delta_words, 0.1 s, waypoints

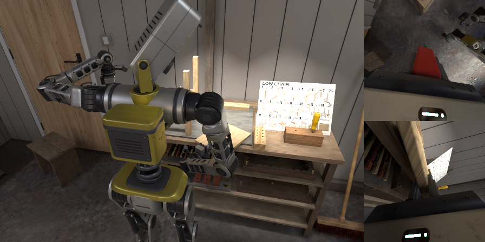R 134 839 1060, 70 0 71, 0 -100 0, 18. L -388 544 1143, 0 100 0, 26 0 -97, 42. Base. Camera 1620, -2 53 85, 100 4 0

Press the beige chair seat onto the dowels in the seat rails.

R up 19 cw 1 close 18 L up 1 tipaway 1 close 10 B500500500
